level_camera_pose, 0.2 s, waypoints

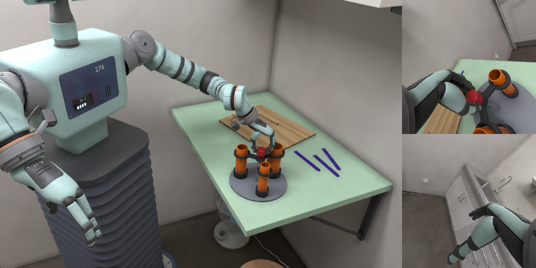R -201 363 324, 0 100 0, 84 0 -55, 81, tips 13 -10 103, 18 89 104, 3 90 105. L 192 584 818, -1 100 0, -100 -1 7, 27, tips 13 -18 105, 20 -57 106, 5 -57 106. Base. Camera 721, -1 54 84, 100 1 0
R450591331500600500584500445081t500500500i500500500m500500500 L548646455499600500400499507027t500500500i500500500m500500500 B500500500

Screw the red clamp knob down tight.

L548646455498600499413499548010t501487497i499507499m500502499
